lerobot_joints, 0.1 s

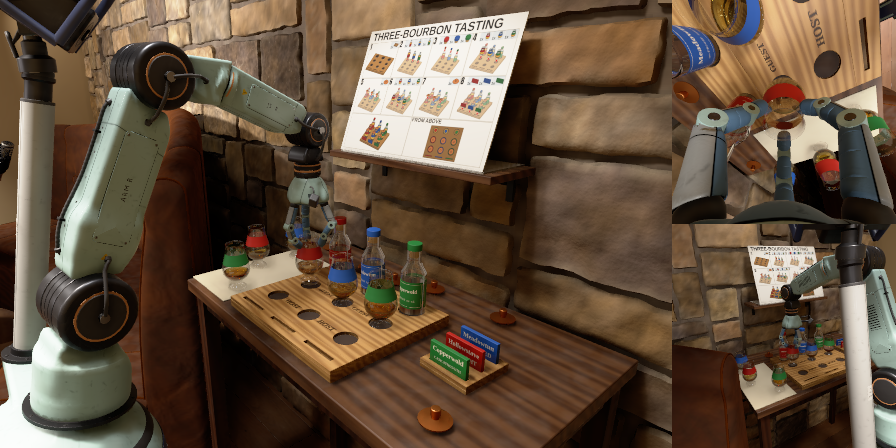R joints -8 6 97 -1 66 -114, 438 59 140, 0 1 -100, -54 84 0, 42, tips 0 -29 146, 25 14 146, -25 15 146. Torso joints 157. Base. Camera -148 -773 486, 60 75 -29, 78 -63 -1
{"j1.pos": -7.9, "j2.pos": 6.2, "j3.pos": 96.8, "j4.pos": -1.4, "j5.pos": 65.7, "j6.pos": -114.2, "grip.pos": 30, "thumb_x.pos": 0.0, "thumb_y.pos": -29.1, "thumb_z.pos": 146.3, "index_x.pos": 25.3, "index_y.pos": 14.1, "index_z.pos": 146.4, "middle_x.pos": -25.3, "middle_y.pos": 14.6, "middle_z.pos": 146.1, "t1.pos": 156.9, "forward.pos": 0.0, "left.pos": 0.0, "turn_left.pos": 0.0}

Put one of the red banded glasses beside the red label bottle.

{"j1.pos": -8.0, "j2.pos": 6.2, "j3.pos": 96.8, "j4.pos": -1.5, "j5.pos": 65.8, "j6.pos": -114.0, "grip.pos": 19, "thumb_x.pos": 0.0, "thumb_y.pos": -20.3, "thumb_z.pos": 143.4, "index_x.pos": 13.1, "index_y.pos": 7.1, "index_z.pos": 141.6, "middle_x.pos": -13.9, "middle_y.pos": 8.5, "middle_z.pos": 142.3, "t1.pos": 157.0, "forward.pos": 0.0, "left.pos": 0.0, "turn_left.pos": 0.0}
